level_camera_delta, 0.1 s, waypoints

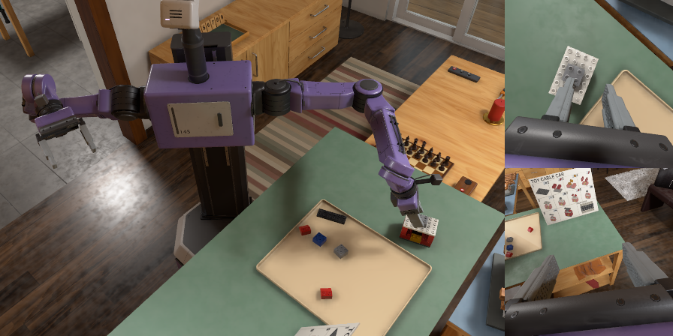R -508 835 816, 48 48 -73, -81 -7 -58, 94. L 439 1121 790, 45 89 -10, -21 0 -98, 42. Camera 2033, -4 74 67, 100 5 0

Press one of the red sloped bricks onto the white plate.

R500500500 L458508475501469507503
